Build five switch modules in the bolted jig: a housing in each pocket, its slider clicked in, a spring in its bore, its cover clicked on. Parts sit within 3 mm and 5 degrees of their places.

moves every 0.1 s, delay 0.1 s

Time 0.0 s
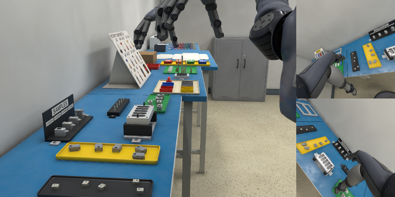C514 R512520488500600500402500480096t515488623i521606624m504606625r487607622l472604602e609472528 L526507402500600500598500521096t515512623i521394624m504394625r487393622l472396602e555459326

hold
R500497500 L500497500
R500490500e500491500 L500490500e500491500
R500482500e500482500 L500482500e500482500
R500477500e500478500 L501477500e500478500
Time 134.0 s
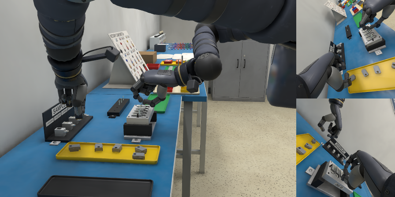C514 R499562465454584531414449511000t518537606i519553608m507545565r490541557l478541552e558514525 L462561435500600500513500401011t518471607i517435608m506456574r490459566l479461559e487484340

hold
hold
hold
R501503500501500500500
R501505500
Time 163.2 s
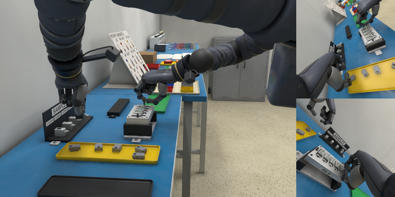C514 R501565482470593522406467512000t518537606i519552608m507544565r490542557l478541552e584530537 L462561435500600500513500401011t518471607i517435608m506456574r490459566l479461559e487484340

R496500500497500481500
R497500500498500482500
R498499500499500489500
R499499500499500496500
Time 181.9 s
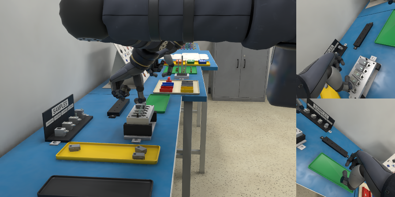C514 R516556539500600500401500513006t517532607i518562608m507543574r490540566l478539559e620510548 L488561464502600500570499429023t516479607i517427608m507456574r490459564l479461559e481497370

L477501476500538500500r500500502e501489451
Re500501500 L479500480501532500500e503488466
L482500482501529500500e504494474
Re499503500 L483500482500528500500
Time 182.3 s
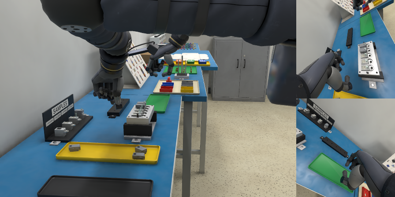C514 R516557539500600500401500513006t517532607i518562608m507543574r490540566l478539559e620511548 L479562455501600499526499404023t516479607i517427608m507456574r490460566l479461559e482493354

L482499483500527500500
L482501483500527500500e501521488
L482503481500530500500e502536490
L480505479500535500500e502540498
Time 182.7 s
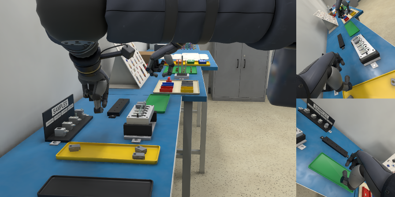C514 R516556539500600500401500513006t517532607i518562608m507543574r490540566l478539559e620510548 L471561447501600499485499401023t516479607i517427608m507456574r490460566l479461559e483501348

L478509477500538501500
L478514477500541500500
L478517479501544500500
L482521482501546500500
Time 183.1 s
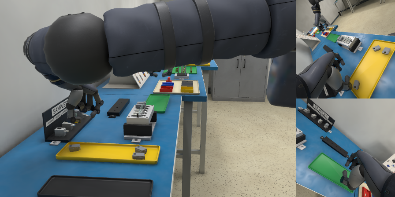C514 R516556539500600500401500513006t517532607i518562608m507543574r490540566l478539559e620510548 L461567437501600500431500428023t516479607i517427608m507456574r490460566l479461559e483512356

L487522487500545501500e499505546
L492521492499539501500e501499544
L495517495499530501500e502500537
L497512497499517501500
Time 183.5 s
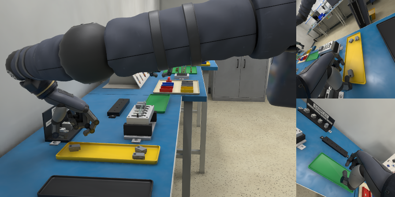C514 R516556539500600500401500513006t517532607i518562608m507543574r490540566l478539559e620510548 L457576433501600501403501476023t516479607i517427608m507456574r490460566l479461559e483514374

L498509499
L499505499
L500501500500500501500
L500500500
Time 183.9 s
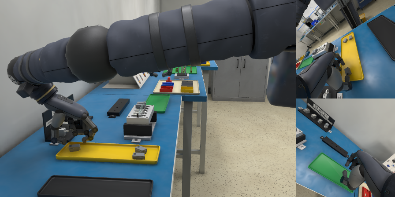C514 R516556539500600500401500513006t517532607i518562608m507543574r490540566l478539559e620510548 L457579433500600500402500481023t516479607i517427608m507456574r490460566l479461559e483515376

hold
hold
L500504501
L499507502t501495500i500504500
L499507501i500505500
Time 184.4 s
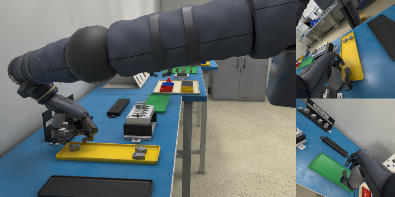C514 R516556539500600500401500513006t517532607i518562608m507543574r490540566l478539559e620510548 L457580433500600500402500481023t516479607i517427608m507456574r490460566l479461559e483516377

L500505500
Lt500498500i500505500
Lt500499500i501505500
Lt500498500i500505500
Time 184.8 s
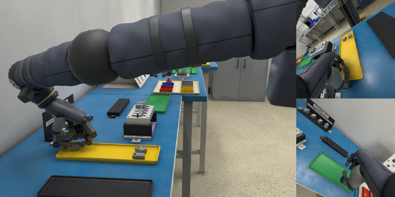C514 R516556539500600500401500513006t517532607i518562608m507543574r490540566l478539559e620510548 L457581433500600500402500481015t517474607i517433608m507456574r490460566l479461559e484516378

Lt500500499i500501500
Lt500498499i500502499r500500499
Lt500495498i501505497m500500497r500500497l500500498
Lt500493497i501507496l501500497
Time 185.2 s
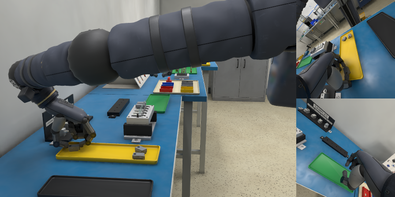C514 R516556539500600500401500513006t517532607i518562608m507543574r490540566l478539559e620510548 L457581433500600500402500481014t517474606i517434608m507456574r490460565l479461559e484516378

L500496500m500500497r500500497
L500492500t501492497i502510496m500500497r500500497l501499497
L500488500m500500497r500500497
L500485500500498500500t500493497m500500497r500500497l500500498
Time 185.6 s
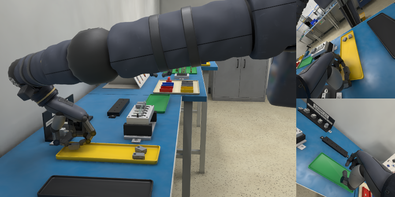C514 R516556539500600500401500513006t517532607i518562608m507543574r490540566l478539559e620510548 L457579433500600500402500481013t518473607i517434608m507456570r490460561l479460555e483515377

L501482501500488500500m500500497r500500497l500500498
L503479502500477500500
L507475505500466500500m500500497r500499497l500499498e497487458
L511472509500458500500
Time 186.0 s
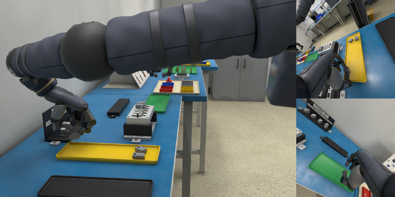C514 R516556539500600500401500513006t517532607i518562608m507543574r490540566l478539559e620510548 L457571434499600500409499458013t518473607i518434608m507456566r490460558l479460553e482511365

L517472515500455500500
L522476520501455500500m500499498r499499499l500499499
L524482522501458500500e503481473
L524488521500462500500e502474483
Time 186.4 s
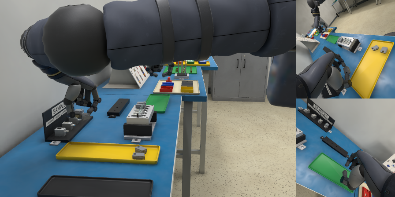C514 R516556539500600500401500513006t517532607i518562608m507543574r490540566l478539559e620510548 L465560441499600499454499411014t518473607i518434608m507455564r490458557l478459552e483504349

L523492520500465500500r500498499e501477492
L521496519501468500500e500479501
L520498518501470499500e499482507
L520499517500471499500e498494511
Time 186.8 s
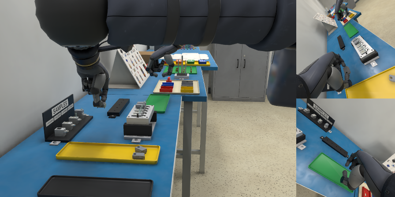C514 R516556539500600500401500513006t517532607i518562608m507543574r490540566l478539559e620510548 L475557450499600499503499400014t518473607i518434608m507455563r490457556l478459551e483495349

Re500499500 L520500518500470500500e497502518
L520500519500468500500
L522499521500465500500
L525500523501461500500
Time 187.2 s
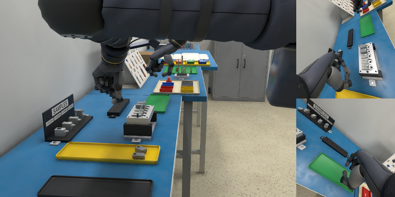C514 R516556539500600500401500513006t517532607i518562608m507543574r490540566l478539559e620510548 L484557458501600499548498412014t518473607i518434608m507455563r490457556l478459551e481495360

L525500524501457500500
L523500523500455500500e507501568
L519503518500457501500
L513509511500464501500
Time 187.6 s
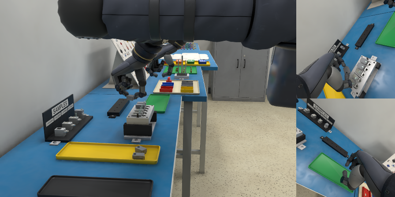C514 R516556539500600500401500513006t517532607i518562608m507543574r490540566l478539559e620510548 L494557468501600500590499457014t518473607i518434608m507455563r490457556l478459551e483497386

L508512506499476500500
L503510502499489499500
L500507500
L500503499500500500500
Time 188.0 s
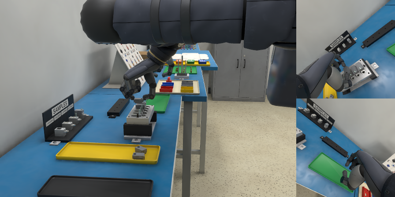C514 R516556539500600500401500513006t517532607i518562608m507543574r490540566l478539559e620510548 L497561470501600500599499486014t518473607i518434608m507455563r490457556l478459551e486501395

hold
L500500500
hold
L500500499501500501500
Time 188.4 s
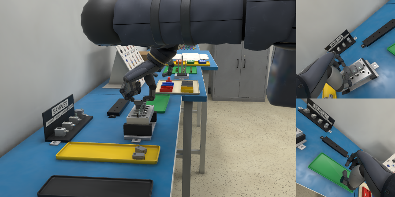C514 R516556539500600500401500513006t517532607i518562608m507543574r490540566l478539559e620510548 L497562470501600500599499486014t518473607i518434608m507455563r490457556l478459551e486501395

L500501498502500502500
L501503498502500502500
L501505498
L500505499
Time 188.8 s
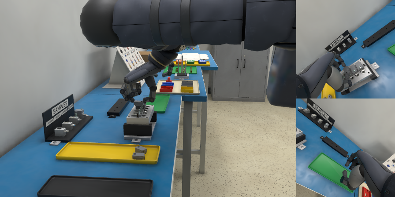C514 R516556539500600500401500513006t517532607i518562608m507543574r490540566l478539559e620510548 L497563469498600502599502486014t518473607i518434608m507455563r490457556l478459551e486502394

L500505500
L500506500
L500506500
L500505500e500500500
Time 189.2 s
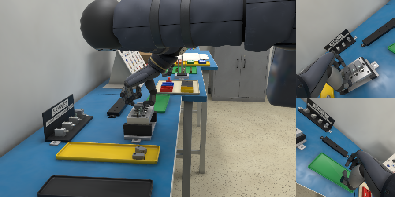C514 R516556539500600500401500513006t517532607i518562608m507543574r490540566l478539559e620510548 L497565469499600502599502486014t518473607i518434608m507455563r490457556l478459551e486504394

L500503500501500500500e500499500
hold
hold
L500500500
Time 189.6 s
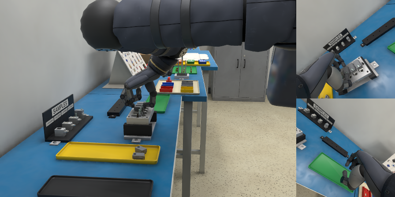C514 R516556539500600500401500513006t517532607i518562608m507543574r490540566l478539559e620510548 L497566470498600503599502486014t518473607i518434608m507455563r490457556l478459551e486504394

Lt499494498i501508496
Lt499498499i500503498
Lt500501500i500499500
Lt500502500i500498500
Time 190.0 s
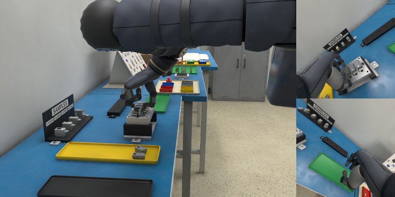C514 R516556539500600500401500513006t517532607i518562608m507543574r490540566l478539559e620510548 L497566470499600503599502486014t518473607i517434608m507455563r490457556l478459551e486504394

Lt500504500i500496500
L500497500t499506500i499494500m500500501r500501501l500500501
L500493500t499504500i499494500m500501505r500502504
L500487500m500500506r500501503l500502505
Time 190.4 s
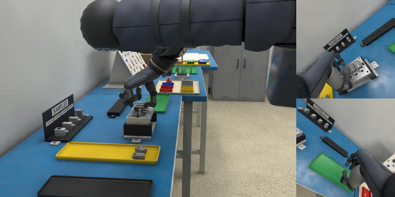C514 R516556539500600500401500513006t517532607i518562608m507543574r490540566l478539559e620510548 L497565470499600503599502486022t517479607i517428608m507455564r490458557l478459552e486503394

L500484499500501500500m500500506r500502506l500501503
L501490494499510500500i500500499m500500506r500501504l501503504
L501498487499522500500r500500504l501502503e491492472
L499502479500533500500m500501504r500499503e488491452
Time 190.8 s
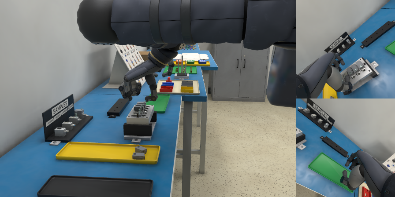C514 R516556540500600500401500513006t517532607i518562608m507543574r490540566l478539559e620510548 L498561467499600502595502470023t517479607i517427608m507456572r490459563l479462557e484500388

L500501474500541499500r500500502e489492438
L501500470500544499500r500500502l500499501e494491432
L501499469500544500500r500501501
L501499469499544500500r500501501l500499501
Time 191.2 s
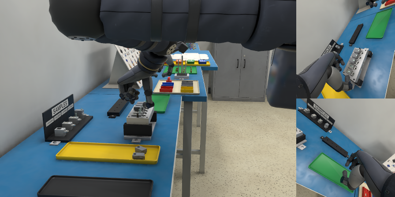C514 R516556539500600500401500513006t517532607i518562608m507543574r490540566l478539559e620510548 L498561455500600502559501419023t517479607i517427607m507457574r490459565l479461558e481496360

L502501469499543499500r500501501l500500501e509483450
L500500473500538499500e509478462
L499499478500532499500
L500500481500528500500
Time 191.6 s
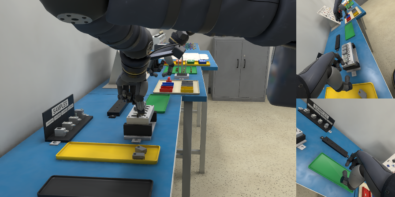C514 R516556539500600500401500513006t517532607i518562608m507543574r490540566l478539559e620509548 L498561443501600500505500400023t517479607i517427607m507457574r490460566l478461559e485488343

L500501481500528500500
L499502481500529500500e504518483
L500503480500529500500e504530484
Re500501500 L501506477500533500500e503533489
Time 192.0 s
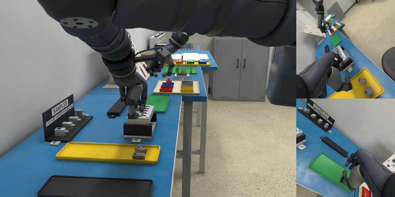C514 R516556539500600500401500513006t517532607i518562608m507543574r490540566l478539559e620511548 L498562435501600500464500407023t517479607i517427607m507457574r490460566l478461559e487495336

L501509475500540500500e501527495
L501514475500544500500e498518505
L502519477500545500500e495514515
L501520482500545501500e493511522
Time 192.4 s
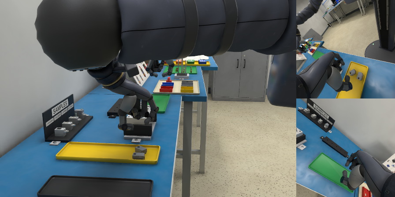C514 R516556539500600500401500513006t517532607i518562608m507543574r490540566l478539559e620510548 L499568424501600500416501446023t517479607i517427607m507457574r490460566l478461559e486504337

L500521486500545501500e491508530
L500519491500541501500
L500516495500534501500
L500512498499523501500
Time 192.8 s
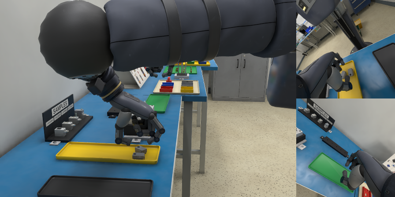C514 R516556539500600500401500513006t517532607i518562608m507543574r490540566l478539559e620510548 L499576419500600501400500503023t517479607i517427607m507457574r490460566l478461559e483508349

L500509499499510500500
L500505499
L500502499
L500501500500500501500
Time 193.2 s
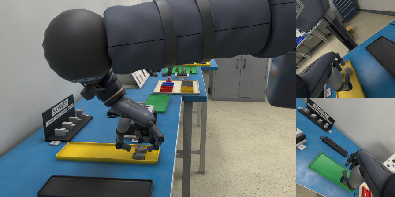C514 R516556539500600500401500513006t517532607i518562608m507543574r490540566l478539559e620510548 L499578419501600500401501512023t517479607i517427607m507457574r490460566l478461559e483509351

hold
hold
L500504501
L499508501t500495499i500504500
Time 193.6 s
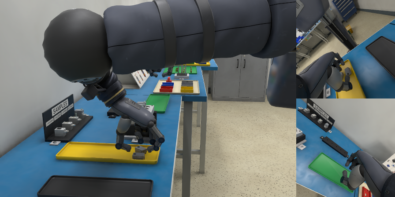C514 R516556539500600500401500513006t517532607i518562608m507543574r490540566l478539559e620510548 L499579419500600500401500512023t517479607i517427607m507457574r490460566l478461559e483510352

L499507501i500505500
L500504501
L501502500t501498500i501505500
Li501505500
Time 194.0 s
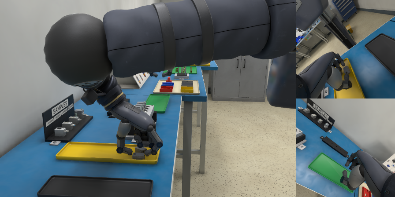C514 R516556539500600500401500513006t517532607i518562608m507543574r490540566l478539559e620510548 L499581420500600500401500512015t517475606i517432607m507457574r490460566l478461559e483511352

Lt500499500
Lt500499500
Li500502499m500500499r500500499
Lt500496499i500505498m500500497r500500497l501499498
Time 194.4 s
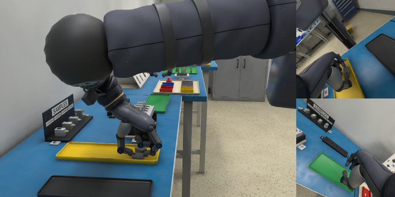C514 R516556539500600500401500513006t517532607i518562608m507543574r490540566l478539559e620510548 L499581419500600500401500512014t517474606i518434608m507457574r490460566l478461559e483511352

Lt500494497i501507496
L500497500m500500497r500500497l501499497
L500492500t500492497i501509496m500500497r500500497
L500488500m500500497r500500497l500500498
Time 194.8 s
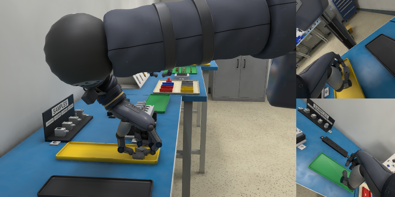C514 R516556539500600500401500513006t517532607i518562608m507543574r490540566l478539559e620510548 L499580420500600500401500512013t518473606i518435607m507456570r490460562l479460556e483510352

L500485500500499500500m500500497r500500497l500500498
L500484501500489500500e501490490
L500483502500477500500m500500497r500499497l500499498e503489481
L500481504500467500500e506492472
